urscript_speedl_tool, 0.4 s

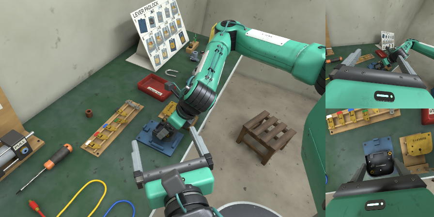R 59 600 518, -37 91 20, 51 2 86, 84. L 30 359 275, -22 7 97, 96 -15 23, 110. Base. Camera 675, 5 70 71, 100 -7 0

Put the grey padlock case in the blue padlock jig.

speedl(in_tool([-0.021, 0.000, 0.037, -0.01, 0.00, -0.08]), a=5) # right
rq_move(84) # right
speedl(in_tool([0.000, 0.000, 0.000, 0.00, 0.00, 0.00]), a=5) # left
rq_move(0) # left
set_base([0.000, 0.000, 0.000])
